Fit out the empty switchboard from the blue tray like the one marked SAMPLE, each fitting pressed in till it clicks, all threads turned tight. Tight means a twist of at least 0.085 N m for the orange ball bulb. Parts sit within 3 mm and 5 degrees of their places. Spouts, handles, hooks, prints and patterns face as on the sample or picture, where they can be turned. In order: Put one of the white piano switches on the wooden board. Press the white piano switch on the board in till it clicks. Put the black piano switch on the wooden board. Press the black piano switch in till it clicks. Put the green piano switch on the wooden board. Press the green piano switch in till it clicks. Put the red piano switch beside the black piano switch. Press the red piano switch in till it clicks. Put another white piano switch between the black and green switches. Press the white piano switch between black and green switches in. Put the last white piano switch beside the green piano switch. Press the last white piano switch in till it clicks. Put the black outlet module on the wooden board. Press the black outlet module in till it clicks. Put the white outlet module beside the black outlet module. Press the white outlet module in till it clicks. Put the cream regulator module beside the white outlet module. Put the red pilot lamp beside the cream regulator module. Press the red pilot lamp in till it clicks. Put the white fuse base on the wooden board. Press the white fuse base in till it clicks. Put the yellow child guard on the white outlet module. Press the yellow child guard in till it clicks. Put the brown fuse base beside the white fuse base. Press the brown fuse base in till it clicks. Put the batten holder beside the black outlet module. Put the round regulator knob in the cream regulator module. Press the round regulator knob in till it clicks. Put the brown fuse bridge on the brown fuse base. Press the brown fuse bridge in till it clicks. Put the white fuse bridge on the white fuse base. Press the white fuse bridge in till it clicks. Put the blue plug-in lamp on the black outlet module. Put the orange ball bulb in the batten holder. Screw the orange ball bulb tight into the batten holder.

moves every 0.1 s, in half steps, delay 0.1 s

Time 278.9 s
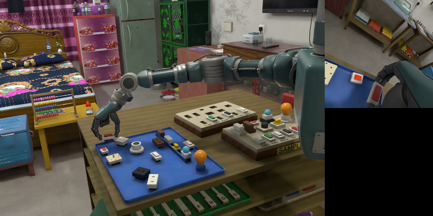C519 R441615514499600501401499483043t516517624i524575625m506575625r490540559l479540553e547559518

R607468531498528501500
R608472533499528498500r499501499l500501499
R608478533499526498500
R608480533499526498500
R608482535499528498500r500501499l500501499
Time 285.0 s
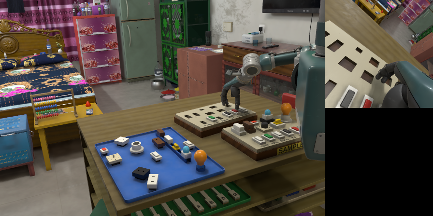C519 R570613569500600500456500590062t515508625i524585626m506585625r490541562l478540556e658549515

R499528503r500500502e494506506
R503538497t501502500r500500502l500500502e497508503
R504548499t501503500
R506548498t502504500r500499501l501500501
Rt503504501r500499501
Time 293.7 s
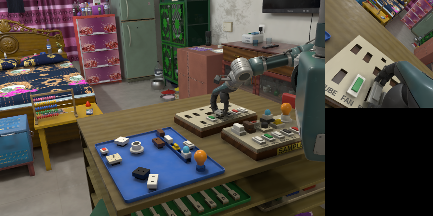C519 R555613551498600501453498588043t515517624i524575626m506575625r490543556l478542551e649550522

hold
R497504499
R497510499498498501500
R497514499
R499514498
R499514498
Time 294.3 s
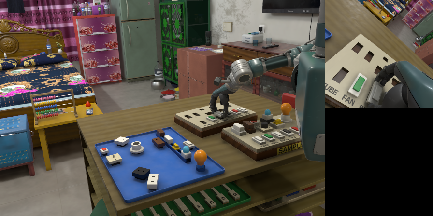C519 R554616551498600500453499588043t515517624i524575626m506575625r490543556l478542551e649550523

R499512498
R499508498
hold
hold
R501498497t500509499i500495499m500496499
R501496497t500499500i500499500m500499500
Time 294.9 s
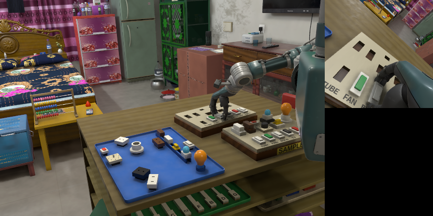C519 R554618551498600500453499588043t515517624i524575626m506575625r490543556l478542551e648550523

Ri500501500m500501500
R499496498t500499500i500502500m500502500
Rt500499500i500503500m500502500
R499494498t500498500i500503500m500503500
R498482501t500493500i500508500m500508500r500499504l501498502
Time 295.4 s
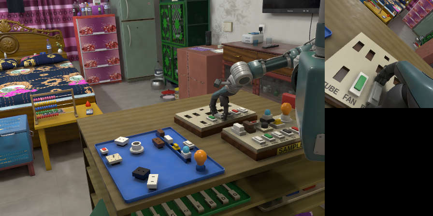C519 R554617551498600500453499588048t515514625i524577626m506577625r490543556l478542551e648550523

R496472508t500494500l500499503
R488474526501500497500r500498507l501498505
R482486543t500499500l500499503
R480496544501500497500r500500504
R486506531501500497500r500500502l500500502
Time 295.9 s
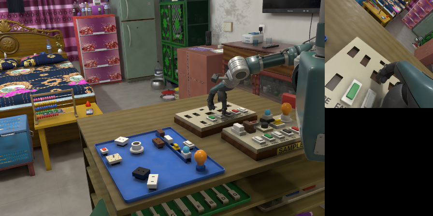C519 R552613556499600500453499588062t515508625i524585626m506585625r490541562l479540556e646550524

R494518513r500500502
R499528503
R504538499r500500502l500500502
R506548498
R508548497t502503500
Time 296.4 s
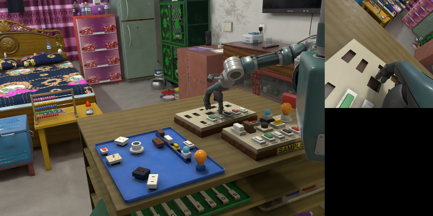C519 R550614561499600500453500588064t513506624i524585626m506585625r490541565l478540558e643550526

Rt503504501
R508546499r500499500l501499501
Rt504504502
hold
R508520497t504505502
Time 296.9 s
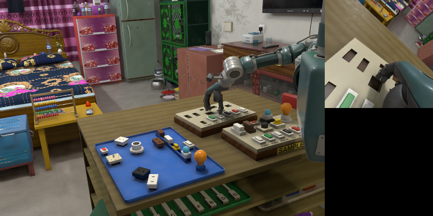C519 R550615561500600496452503588064t513506623i524585626m506585625r490540566l479539560e642550527

R505478496
R495450487t504504501e512504493
R482440468t501501500
R471458443t498498500
R457478424t498497499
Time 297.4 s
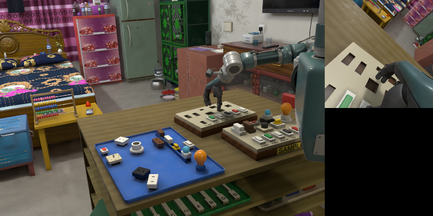C519 R549608559500600499453501588059t518511625i524585626m506585625r490540566l479539560e643551526

R448490415t498498499
R443498408
R445502407
R447506407500502500500
R447510407e410506528
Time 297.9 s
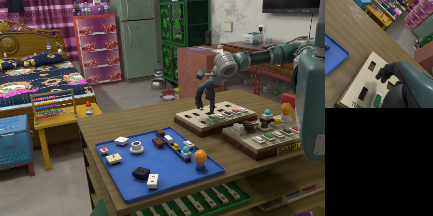C519 R536605538500600501453499588061t515509624i524585626m506585625r490540566l479539560e630552532

R445514407e400506524
R446516409e395504517
R448522410
R450526416
R458534426
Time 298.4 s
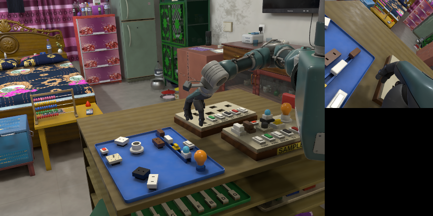C519 R522609515500600501454499589061t515509624i524585626m506585625r490540566l479539560e604554537

R469536445
R481536464
R491528482
R499518492
hold
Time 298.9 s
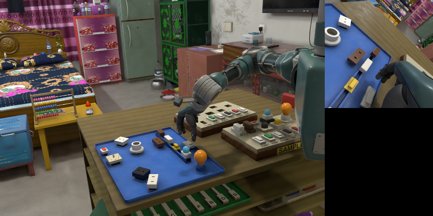C519 R515617504500600501454499589061t515509624i524585626m506585625r490540566l479539560e588559536

hold
hold
R504518499503502501500
R504534499
R504540499e497508499
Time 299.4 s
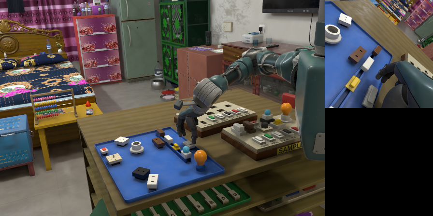C519 R515621503499600501454499589061t515509624i524585626m506585625r490540566l479539560e587560536

R502528499t500504500i500498500m500497500
R501514497t500506500i500496500m500495500
Rm500495500
Rt500505500i500495500m500495500
R501498497t500504500i500495500m500495500
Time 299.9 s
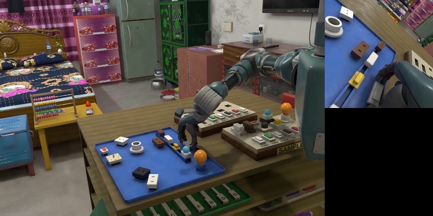C519 R515626503499600501455498589052t515514624i524582626m506581625r490540566l479539560e587561536

Rt500504500i500495500m500495500
Rt500503500i500495500m500495500
Rt499499500i500494500m500500499
R501498497t500503500i500498500m500498500
Rt500511499i499496499m500496499r500501498l500501498
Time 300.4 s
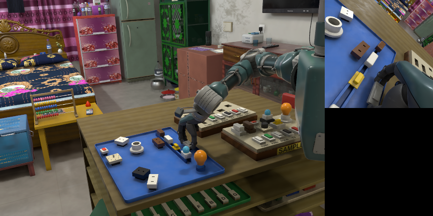C519 R515626503499600501454498589046t515514624i524575626m506576625r490540566l479539560e587561536

R502488499t502519497i499494498m500492498r500500497l501500497
R503474501t502519497i499493499
R510458516i499491499m500490498r500500497l501500497
R522450537t501518497r500500497
R535450562498500501500l500500497
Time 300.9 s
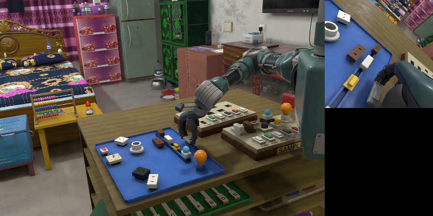C519 R516620506499600502454498589043t516517624i524576626m507576625r490540563l480539556e589559536

R546458579r500500497l500500498
R552468590499498503500
R551478594r500500497l500501498
R551486592
R545494584499500503500
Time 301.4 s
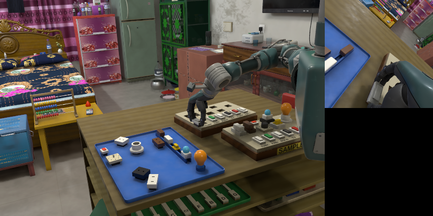C519 R528611527498600500454499589043t516517624i524576626m507575626r491540559l479540553e615554536

R537502567r499501498l500501499
R528510547501498502500
R516514526500498500500
R506510511r500502499l500501499
hold
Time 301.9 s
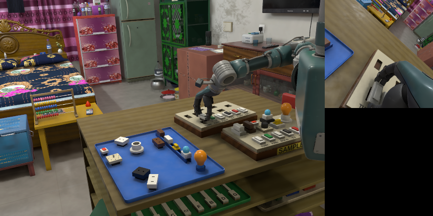C519 R535613541497600499453499588043t516517624i524576626m507575626r490541557l479541552e630551532

R501500497
hold
hold
R499504498
R499510498502500499500
R499514498
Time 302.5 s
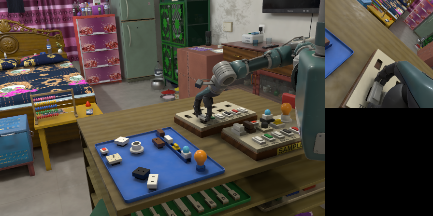C519 R535614541497600499453499588043t516517624i524576626m507575626r490542556l478542551e630551532

R501514497
R501514497
R501514497
hold
hold
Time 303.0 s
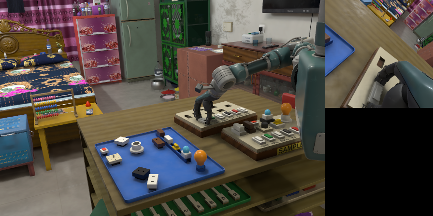C519 R535618541497600500453498588043t516517624i523575626m506575625r490542556l478542551e629552533

R501500497t500514498i500494499m499493498
R501498497t500505500i500498500m500498500
R501496497t500499500i500501500m500501500
Rt500499500i500501500
R501496497t500498500i500502500m500502500
R501492497t500498500i500502500m500502500
R501482502t500495500i500506500m500506500r500499501l500499501
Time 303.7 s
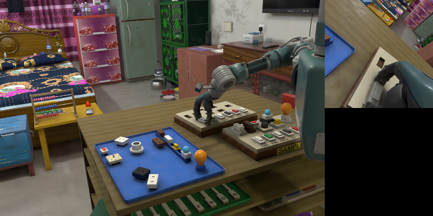C519 R535617541497600500453499588048t515514625i524578626m506578626r490542556l478542551e629552533

R496472508t500494500i500508500m500508500r500497503
R489476528501500497500i500506500m500506500r500499506l500498505
R482484543r500499505l500499504
R482496543501500497500l501498504
R488504530r500500502l501498503
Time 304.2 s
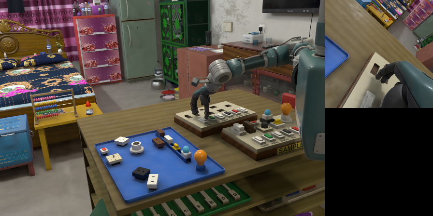C519 R533613547499600500453499588061t515508625i524585626m506585626r490540562l478540555e628552533

R494518513502500499500r500500502l501499503
R499530503r500500502
R504540499t500502500r500500502
R506550500t501503500r500500502l500501501
R508550499
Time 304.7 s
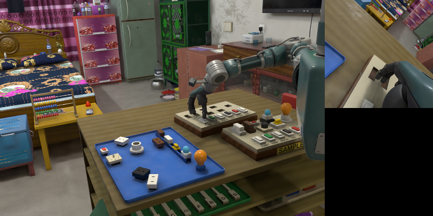C519 R531614551498600500452499588064t514506624i524585626m506585626r490540565l479539558e626552534

R508550497t502504501
hold
Rt503504502
Rt503505502
R508522497
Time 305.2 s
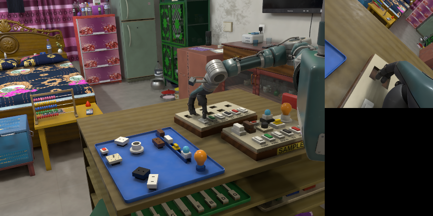C519 R531615551499600497452502588064t514506623i524585626m506585626r490540566l479539559e625552534

R505478496t504506502
R495450487511498500500t501502501i500501500
R479442465510492503500t500510499i500496500m500495499r500500499
R466462436507488502500t500524496i499488499m500487497r500500497l500500498
R453478417505486502500t499497500i500500499m500498500r500500501l500500501
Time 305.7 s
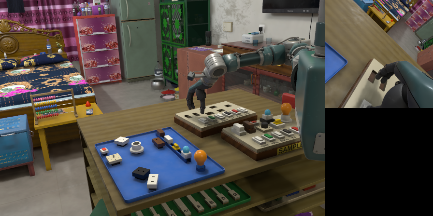C519 R530608548500600499451501587058t516512625i524585626m506584625r490540566l479539559e625552534

R443488408503486501500t499492500i500501500l500500501
R442494404500486500500r500500502
R441498402500486500500e415498512
R441498402500486500500e411494507
R439498403500486500500e405492503
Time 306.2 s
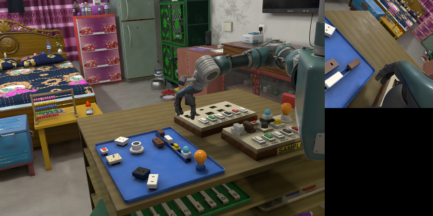C519 R515605524500600502440499580056t515511624i524582626m506582625r490540566l478539560e608554537

R441504402498486501500e404504494
R441504402500486500500
R443506402500486500500
R441506402500486500500
R441508402498486501500e402506470
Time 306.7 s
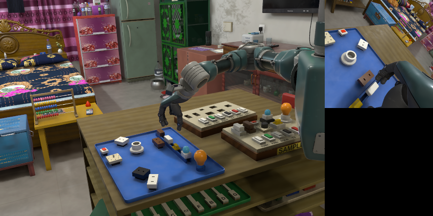C519 R499606500499600501430499572056t515511624i524582626m506582625r490540566l478539560e583554535

R441510402500486500500e405504466
R443512402500486500500e406510458
R444516403500486500500e410514452
R444520405501488502500e415512448
R446522411501488502500
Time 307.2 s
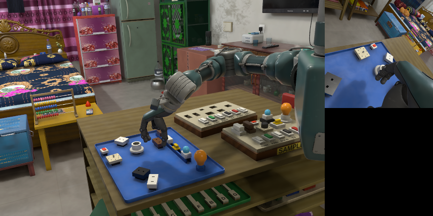C519 R484609476500600501422499563056t515511624i524582626m506582625r490540566l478539560e558556526

R451526418500486500500
R462528435498486501500
R475532456498486501500
R487526477499488503500
R497516491
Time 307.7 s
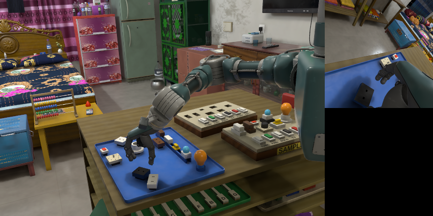C519 R474616460500600501415499553056t515511624i524582626m506582625r490540566l478539560e543561514

R501506496
hold
R501500497
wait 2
R502518499502500499500
R503534501e499510496
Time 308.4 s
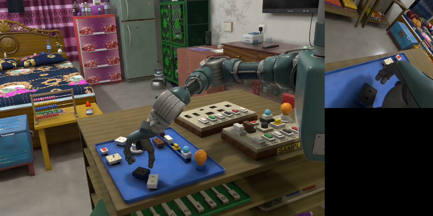C519 R473618459499600501414499552056t515511624i524582626m506582625r490540566l478539560e543562514

R502540499
R502528499500502500500t500504500i500498500m500497500
Rt500506500i500496500m500495500
R501502497i500495500m500495500
Rt500505500i500495500m500495500
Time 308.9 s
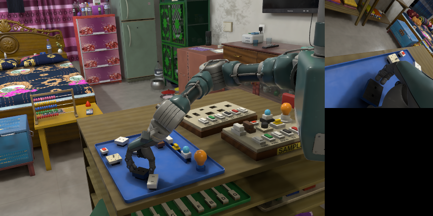C519 R474625459500600501415499552053t515513624i524581626m506581625r490540566l478539560e543565513

Rt500504500i500494500m500495500
Rt500504500i500494500m500495500
Rt500504500i500494500m500495500
Rt500501500i500498500m500499500
Rt500508499i500496499m500497499r500500499l500500499
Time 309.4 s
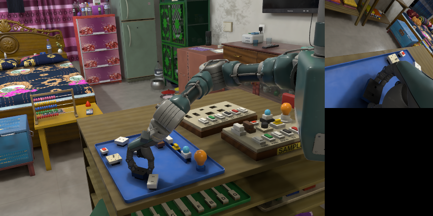C519 R473625459499600501415499553040t515518625i524573626m506573626r490540566l478539560e543565513

R501498497t501515497i499494498m500494498r500500497l501500497
R503490501500498500500t501519496i499492498m500492497
R506474504500494500500r500500497
R516462522500490500500t501518496i499490498m499491497r500500497l501500498
R532460546500484500500r500500497l500500498
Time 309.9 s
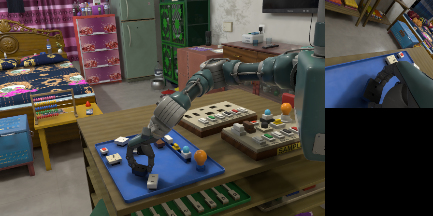C519 R474622460499600501414499550038t515520624i524573625m507573625r490540563l479539557e544564514

R546464573500482500500r500500497l500500498
R555470586500480500500r500500497l500500498e602472569
R559476591500480500500e616472567
R559480593500480500500r500501497l500501498e623476557
R560484595500480500500
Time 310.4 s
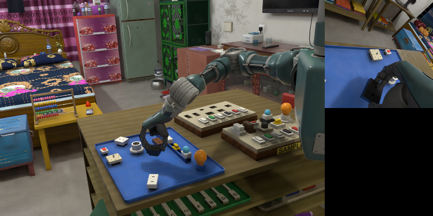C519 R486614480499600501407499536038t515520624i524572625m506573625r491540559l479539554e565557529

R560486595500480500500
R558486596500480500500t502518496r499501499l500501498
R558488596500480500500
R558490596500480500500
R560490595500480500500r500502499
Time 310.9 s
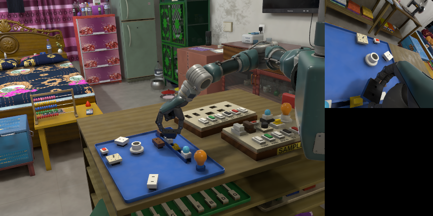C519 R500611502499600501402499520038t515520624i524572625m506573625r490541557l478541551e597554537

R560492595502480499500
R560492595502480499500
R560494595500478500500
R561494597500478500500
R561496597502480499500
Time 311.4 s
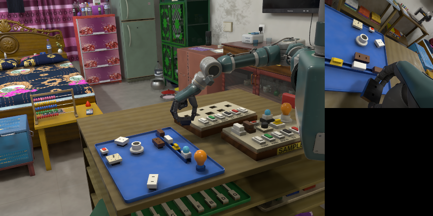C519 R517609530499600501400499501038t515520624i524572625m506573625r490543556l478541551e621552535

R561496597502480499500
R560496595500478500500
R560496595500478500500
R560498595500478500500
R560500595502480499500
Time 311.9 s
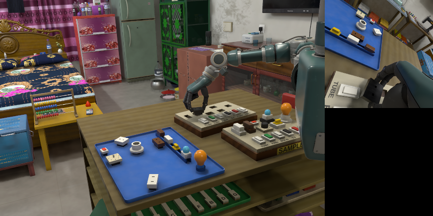C519 R532609555499600501401499483038t515520624i524572625m506573625r490543556l478541551e631551532

R560500595502480499500
R560502595502478499500
R557504592500478500500
R552508585500478500500
R542510570502480499500
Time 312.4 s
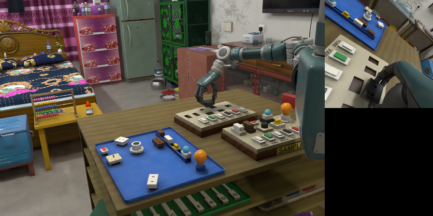C519 R547610579499600500406499466038t515520624i524572625m506573625r490543556l478541551e628552533

R533514550502480499500
R521512529502484499500
R510508511
hold
R501500496
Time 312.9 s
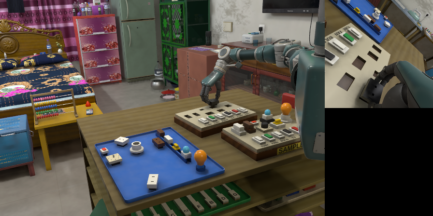C519 R553613589498600501411499454038t515520624i524572625m506573625r490543556l478541551e618553536

hold
Rt500518496m500491498l500501500
hold
hold
R503504497499498498500
R503508497
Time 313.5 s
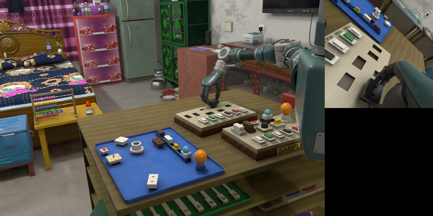C519 R552613589499600501411499455038t514520624i524572625m506573625r490543556l478542551e618554536

R501512497
R501514497
R501514496
R501514496
hold
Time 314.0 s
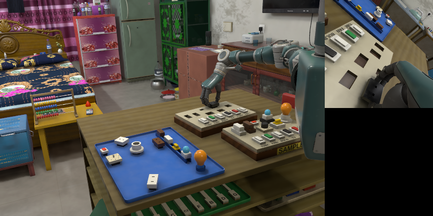C519 R553616589500600500411500454038t514520624i524572625m506573625r490543556l478542551e617554536

hold
Rt502518496
hold
hold
Rt501509499i500495500m500495499
R501496497t499500500i500499500m500499500
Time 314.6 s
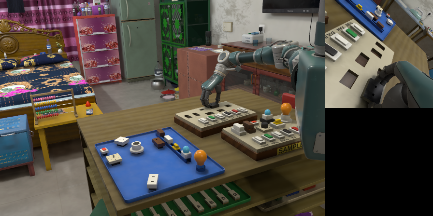C519 R553618589500600500411500454038t515520624i524573625m506573625r490543556l478542551e616554536

Rt500499500i500501500m500501500
R501496497t500499500i500502500m500502500
Rt500499500i500503500m500503500
R501492496t500498500i500503500m500503500
R500478494t500493500i500507500m500508500r500499504l500498503
R495466491t500494500m500506500l500499503
